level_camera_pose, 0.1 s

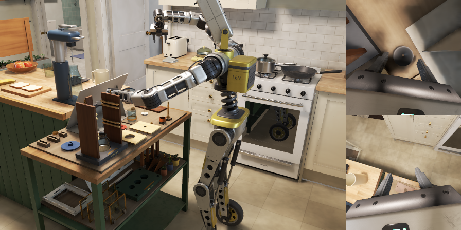R -81 354 2126, 2 82 57, 100 0 -3, 60. L -366 751 1590, -25 97 -7, -26 0 97, 77. Base. Camera 804, 0 38 92, 100 -1 0
R480588782502582557600500497060 L408688647475597493474500597077 B500500500

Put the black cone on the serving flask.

L407692647475597493474500597077
